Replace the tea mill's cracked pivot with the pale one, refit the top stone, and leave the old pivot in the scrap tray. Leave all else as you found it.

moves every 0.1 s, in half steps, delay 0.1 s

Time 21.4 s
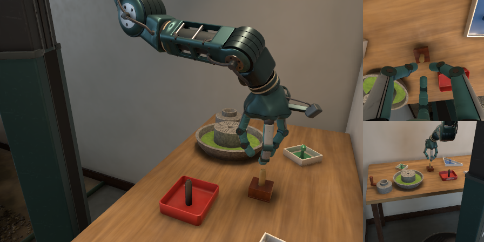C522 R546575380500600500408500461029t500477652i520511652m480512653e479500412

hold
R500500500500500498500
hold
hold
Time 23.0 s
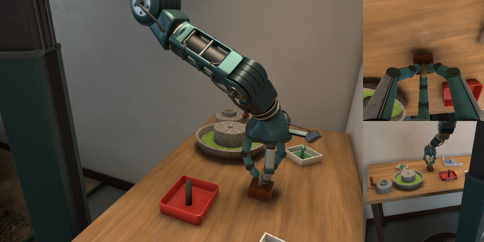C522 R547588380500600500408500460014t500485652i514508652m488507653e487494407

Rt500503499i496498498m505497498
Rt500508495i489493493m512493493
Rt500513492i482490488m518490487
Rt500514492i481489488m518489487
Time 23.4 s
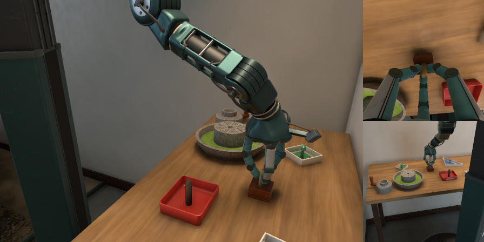C522 R547588380500600500408500460010t500487653i513508653m489506653e487494407

Ri482490489
R502498500t500517490i478487485m521488484
R500488500t500526483i468481473m532482472
R500472500t500530478i463479466m536479465
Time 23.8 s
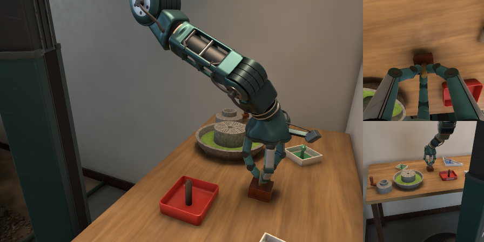C522 R547588380500600500408500460009t500487652i512507652m490506652e487494407

R500458500500498500500
R499446504500496500500
R498430516500488500500
R495418532500480500500
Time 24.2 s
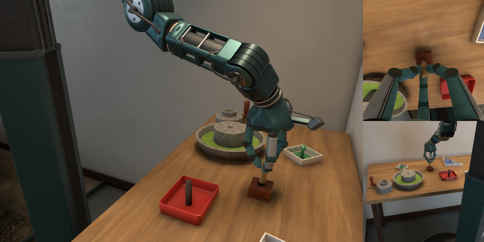C522 R547579380500600500409500459007t500488651i512507651m491505651e482498410

R491426559500476502500
R487444585500476502500
R486468603502476500500
R485484609502474500500
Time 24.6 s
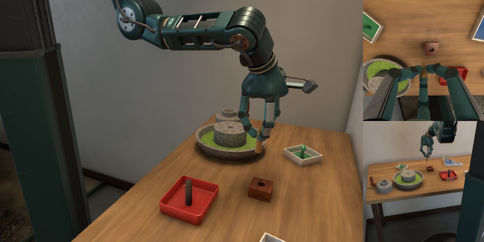C522 R546564392500600499417500445007t500488651i512507651m491505651e475503418

R485492609502474500500
R485494609500476500500
R485496609500476500500
R485500609502474500500
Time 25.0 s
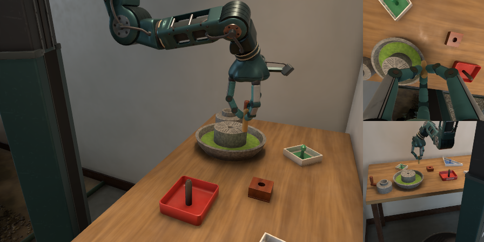C522 R542562415500600499428500430007t500488651i512507651m491505651e468506428

R486508601502476500500
R488516587502480500500
R491522557502484500500
R498524528502490500500
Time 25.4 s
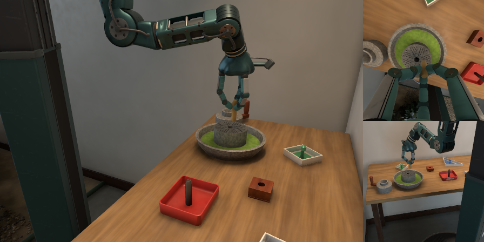C522 R539563436500600499441500419007t500488651i512507651m491505651e464508433

R498522510
R502516502
R500512500
hold
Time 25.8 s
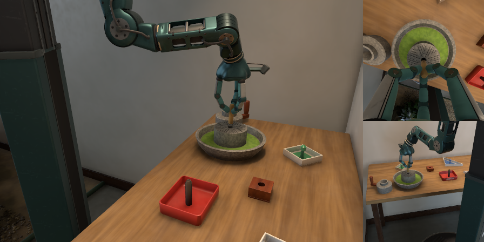C522 R539568440500600500445500417007t500488651i512507651m491505651e464508434

R500502500
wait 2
R500500498
hold
R500506502498500500500
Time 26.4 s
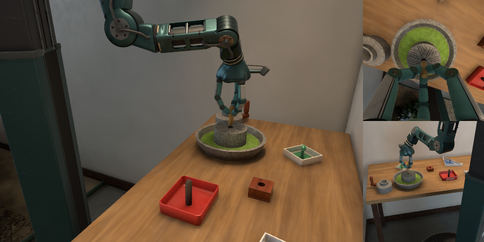C522 R539569440500600500445500417007t500488651i512507651m491505651e464508434

R500510502
R498512502498500500500i463478465
R498512502
R498512502
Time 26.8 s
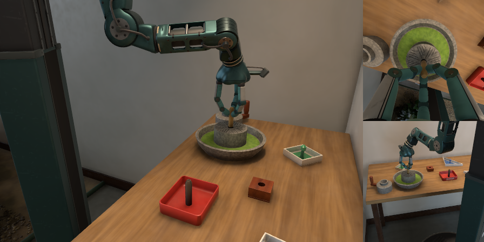C522 R539570440500600499445499417007t500488651i512507651m491505651e464508434

R500512500
R498512500
hold
hold
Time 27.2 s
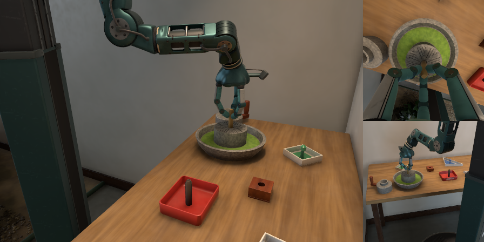C522 R539572440501600499445500417007t500488651i512507651m491505651e464508434

R498514500
R496520499
hold
R496514499
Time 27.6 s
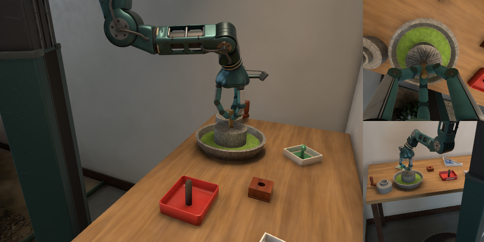C522 R539573440501600499445500417007t500488651i512507651m491505651e464508434

hold
hold
R498508500t500516491i479487486m521489486
R498502500t500501500i499500500m501500500
R500500500t500499500i501500500m499500500
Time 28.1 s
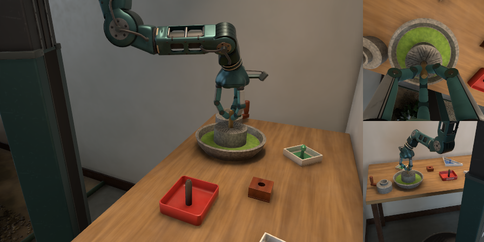C522 R539573440501600499445500417008t500488651i512507651m491505651e464508434

R500498500t500499500i501501500m499501500
Rt500499499m499500499
R500494500i500500499
R500478500t500500499
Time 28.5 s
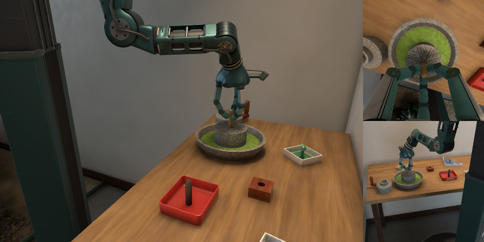C522 R539572440500600499445499417013t500485651i514508652m488507652e464508434

R500462498
R500466498502500500500
R500480498m498501500
Rt500498501i501500501m497502501
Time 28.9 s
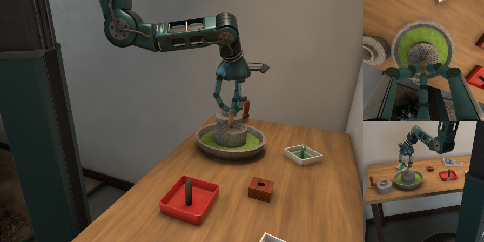C522 R539567440500600499445500417013t500485651i514508651m488507651e463508434

R502498500i501501501
Rt500497502m497502501
R500500500
Rt500501501i499499501m501499501
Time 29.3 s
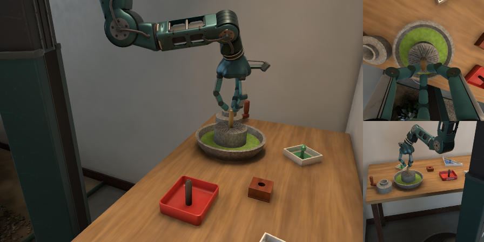C522 R539566440500600500445500417018t500482652i515509652m485509652e464508434

R500498498t500505500i497498500m504498500
R502496498i496498500
Rt500505500i496497500m505497500
R502496500t500505500i496498500m504498500
Rt500505500i496498500m504498500
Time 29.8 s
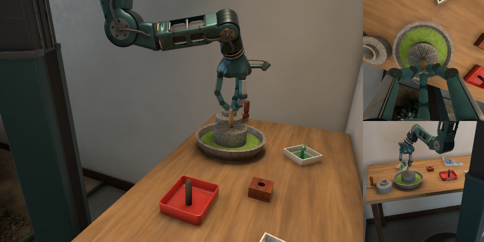C522 R539565440500600500445500417010t500487652i512507652m488507652e464508434

Rt500505500i496497500m505497500
Rt500505500i496498500
Ri496497500m505497500
Rt500503498i496498498m504498498
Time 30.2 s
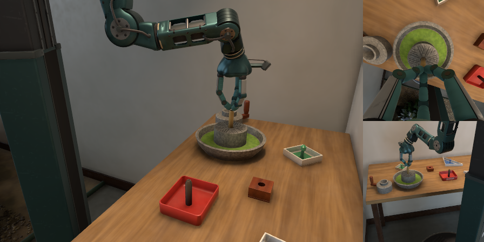C522 R539565440500600500445500417001t500492653i508505653m492505653e464508434

Rt500506497i494496496m507496496
R500502500m507496496
R500506500
R500512500
R496516501
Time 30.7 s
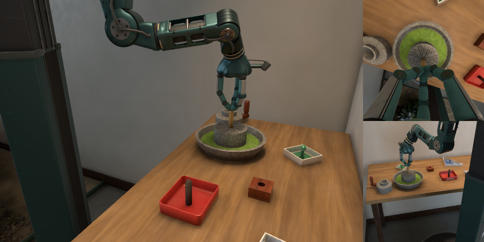C522 R539565440500600500445500417000t500493653i507504653m493504653e464508434

R494518501t500509496i490494495m511494494
R492526501t500508496i491495495m509495495
R494532501
R496534499i491495495
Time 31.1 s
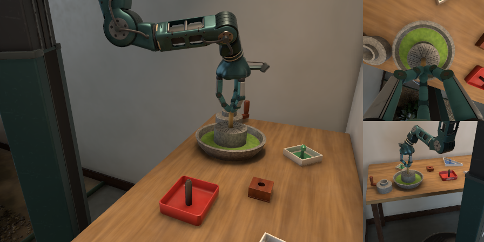C522 R539567440501600500445501417000t500493653i507504653m494504653e464508434

R498534500t500509496i490494494m511494494
R496532499t500510495i489493493m512493493
R496528499
R494530499t500508497i492495496m509495496
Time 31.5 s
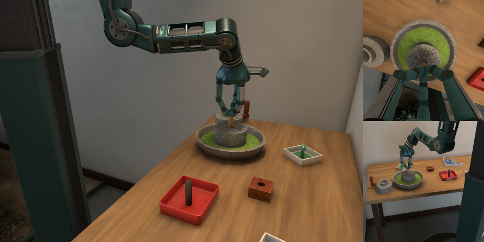C522 R539570440501600500445501417000t500493653i507504653m494504652e464508434

hold
hold
R496522499
R496514499
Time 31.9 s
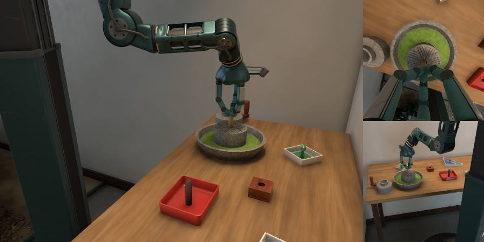C522 R539570440502600500445501417000t500494653i507504653m494504652e464508434

R498502500
R500490500t500507496
R500484500t500497499i501500498m500500498
R500480500t500478500i517510500m482510500
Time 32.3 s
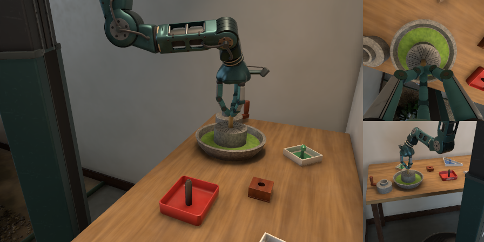C522 R539569440500600500445500417000t500493654i507504653m493504653e464508434

R498488500t500467500i529517500m471517500
Rt500473499i528516500m472516500
Rt500482498
Rt500492499
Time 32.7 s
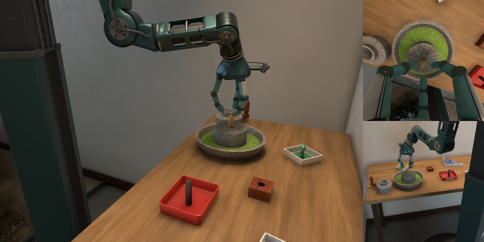C522 R539567440500600500445500417051t500465653i529517653m471517653e464508434

Rt500496500
hold
R500498502
R501490508
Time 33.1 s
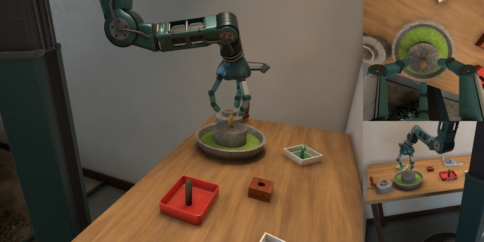C522 R539567440500600500445500417069t500457652i537521652m463521653e464508434

R503484519
R509486548
R512490577
R515498599
